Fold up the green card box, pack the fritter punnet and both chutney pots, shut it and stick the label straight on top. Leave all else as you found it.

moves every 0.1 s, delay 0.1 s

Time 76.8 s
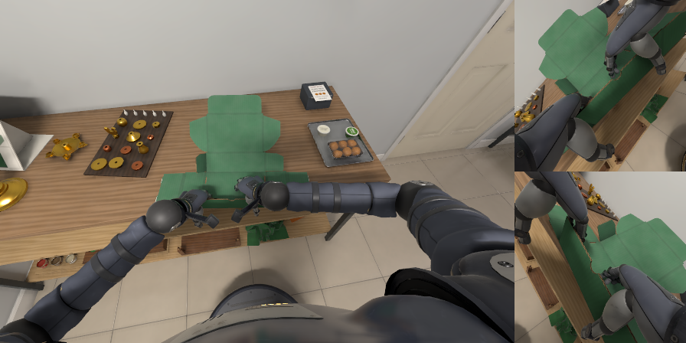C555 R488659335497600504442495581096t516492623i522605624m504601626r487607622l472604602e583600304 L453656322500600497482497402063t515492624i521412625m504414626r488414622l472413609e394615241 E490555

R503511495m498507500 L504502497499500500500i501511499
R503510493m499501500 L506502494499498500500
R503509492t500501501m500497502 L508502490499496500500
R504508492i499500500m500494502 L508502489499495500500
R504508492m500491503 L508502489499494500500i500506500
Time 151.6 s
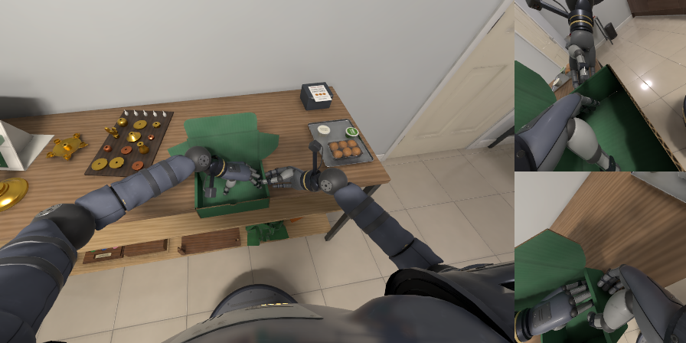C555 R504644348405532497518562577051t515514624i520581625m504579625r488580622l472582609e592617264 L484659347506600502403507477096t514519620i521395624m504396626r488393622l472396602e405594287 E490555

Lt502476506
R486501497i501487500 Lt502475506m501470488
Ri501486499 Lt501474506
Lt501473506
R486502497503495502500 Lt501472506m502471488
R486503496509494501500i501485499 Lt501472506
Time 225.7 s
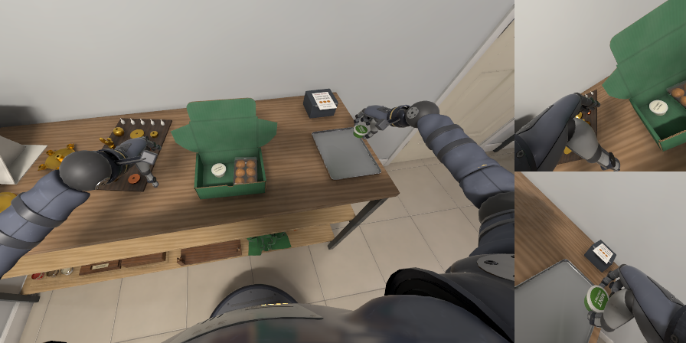C556 R591635395494598516463482591029t515516624i515576625m506545563r490542556l478542551e612586288 L424617341510598519517517403096t515512623i521396625m504393625r488393622l472396602e372590247 E490555

R453497476499483500500
R452496476499483500500
R451496477500482501500
R452496477500482501500
R452496477500483500500
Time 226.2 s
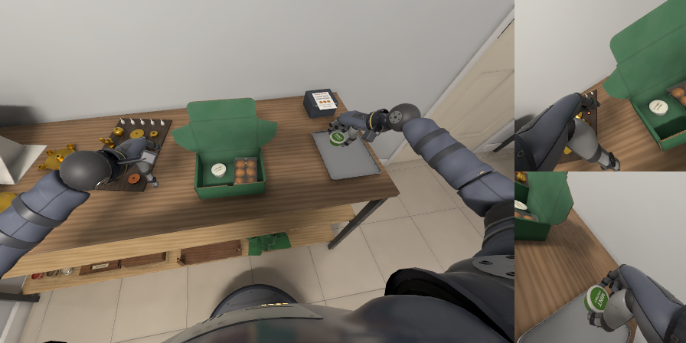C556 R565633382489598513436483575029t515516624i515576625m506545563r490542556l478542551e613587285 L424617341510598519517517403096t515512623i521396625m504393625r488393622l472396602e372590247 E490555

R452496477500483500500
R452497477499483501500
R452496477499483501500
R453496477500483500500e489505510
R453496477500483500500
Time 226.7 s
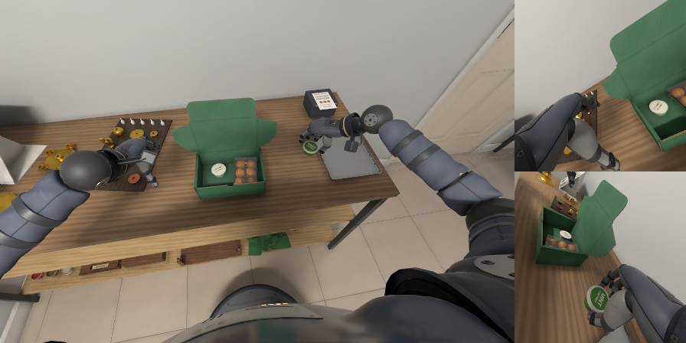C556 R539631370485599509416483551029t515516624i515576625m506545563r490542556l478542551e609590287 L424617341510598519517517403096t515512623i521396625m504393625r488393622l472396602e372590247 E490555

R452496477500484500500
R451496478500484501500
R450498483500485501500
R448500489500486500500
R447501492500487500500
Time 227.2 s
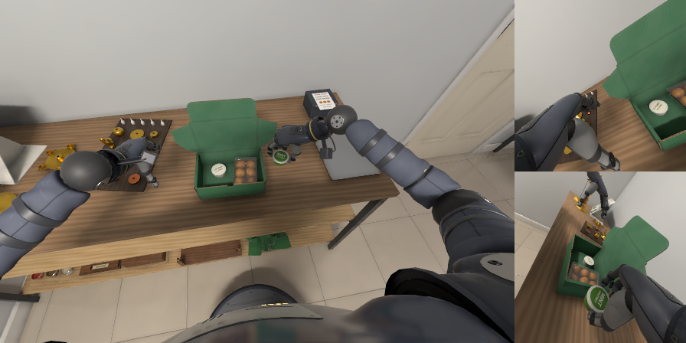C556 R512630359483598504404482524029t515516624i515576625m506545563r490542556l478542551e599595295 L424617341510598519517517403096t515512623i521396625m504393625r488393622l472396602e372590247 E490555

R447500492500487500500
R447500491500487500500
R448500491500487500500
R448501491500488500500
R448502491500488500500
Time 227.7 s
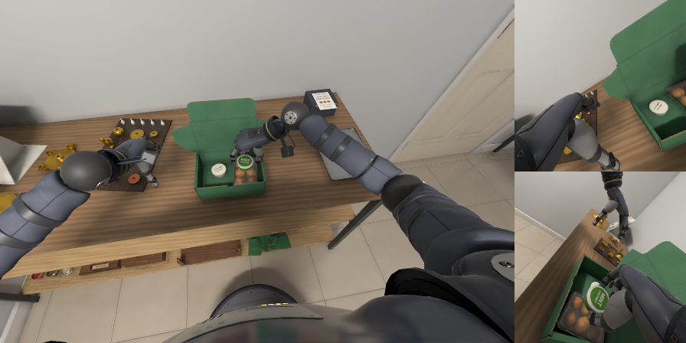C556 R483631354483599500401483499029t515516624i515576625m506545563r490542556l478542551e578599307 L424617341510598519517517403096t515512623i521396625m504393625r488393622l472396602e372590247 E490555

R449508492500491501500
R454514493500495501500
R472511496
R491503499
hold
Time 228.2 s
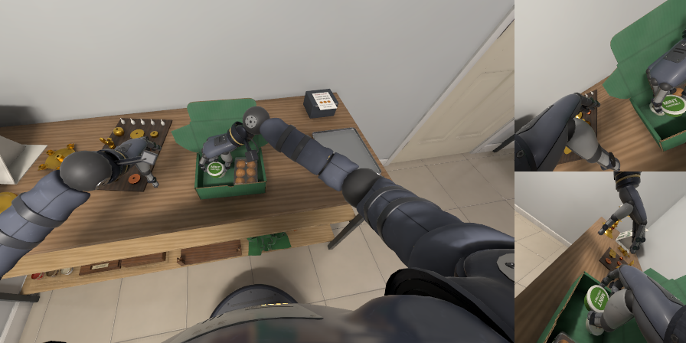C556 R462635351483598498402483488029t515516624i515576625m506545563r490542556l478542551e557600311 L424617341511598519517517403096t515512623i521396625m504393625r488393622l472396602e372590247 E490555

hold
hold
hold
hold
hold
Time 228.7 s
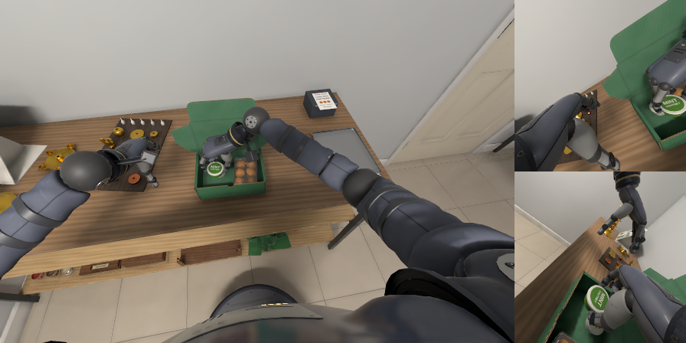C556 R462635351482598498402482488029t515516624i515576625m506545563r490542556l478542551e557600311 L424617341510598519517517403096t515512623i521396625m504393625r488393622l472396602e372590247 E490555

R500515500
R498530500
R498537499
R499535500
R500531500
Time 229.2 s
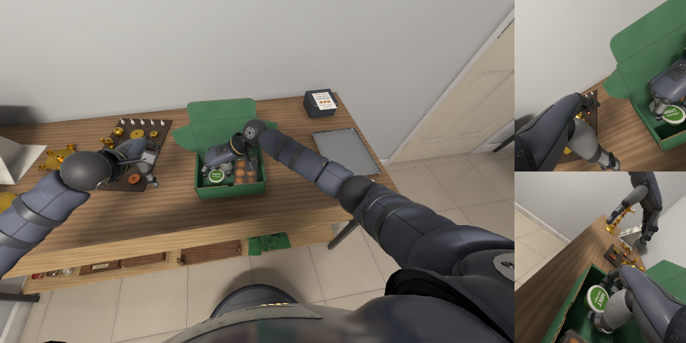C556 R462647350483598497402482488029t515516624i515576625m506545563r490542556l478542551e555603309 L424617341510598519517517403096t515512623i521396625m504393625r488393622l472396602e372590246 E490555

R501525499
R501514500
R500504500
hold
hold
Rt501507499i500493499r499501500
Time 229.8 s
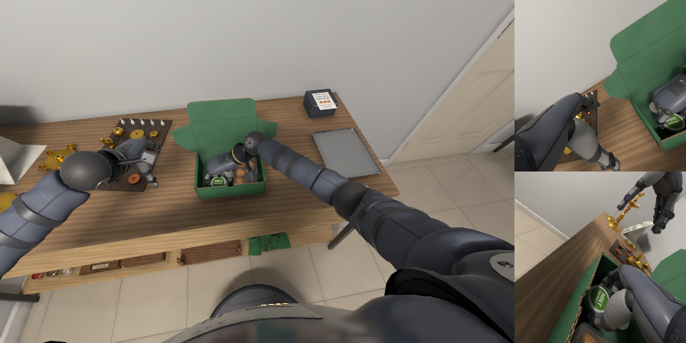C556 R462656350482598498402482488029t515516624i515576625m506545563r490542556l478542551e552606306 L424617341510598519517517403096t515512623i521396625m504393625r488393622l472396602e372590247 E490555

Rt501503500i500497500r500501500
Rt500499500i500501500r500499500
Rt500498500i501502500r500499500
Rt499497500i500503500
Rt500496500i500504500
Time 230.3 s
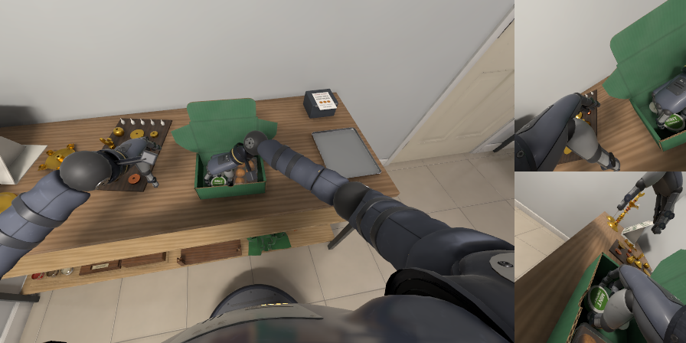C556 R462656350482598498402482488033t515514624i516578625m506545563r490542556l478542551e553606306 L424617341510598519517517403096t515512623i521396625m504393625r488393622l472396602e372590247 E490555

Rt500494500i500506500m500499504r500500503l501498502
Rt500495500i500505500m500498507r500499504l501498503
Rt500496500m500498508r500499507l501498506
Rt500497500m500499507l500499505
Rt500499500m500500505r500499504l500499503
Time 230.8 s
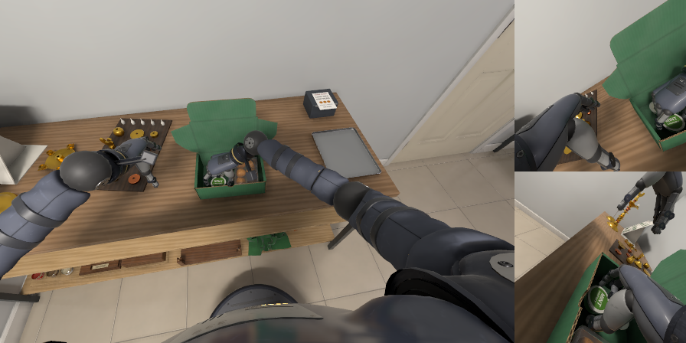C556 R462656350482598498402482488040t515508624i515584625m506543570r490541562l479539555e553606306 L424617341510598519517517403096t515512623i521396625m504393625r488393622l472396602e372590247 E490555

Rr500500502l500500502
Rt500501500r500500502l500500502
Rr500500502
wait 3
R500480500e507493507
R500460500
